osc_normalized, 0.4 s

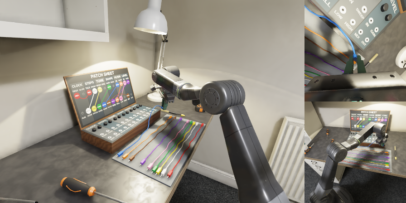R 774 -133 833, 31 -13 -94, 93 -17 33, 10. Camera 66 427 1183, 78 -52 -33, -54 -84 5

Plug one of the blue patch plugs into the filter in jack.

[-0.113, 0.221, 0.028, 0.559, -0.181, -0.407, 1.00]
